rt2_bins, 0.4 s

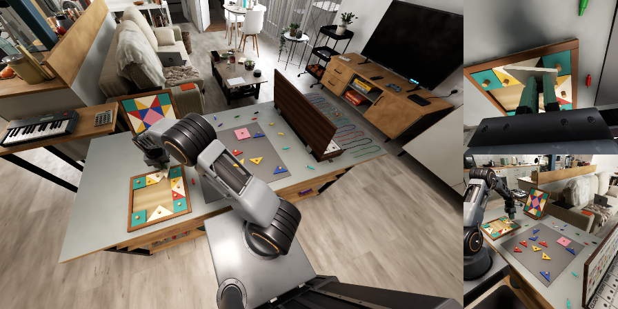R 498 322 93, 0 0 -100, -8 -100 0, 12. Base. Camera 9 142 736, 55 -20 -81, -34 -94 0

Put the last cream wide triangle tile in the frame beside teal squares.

0 81 189 121 129 129 49 255 128 128 128
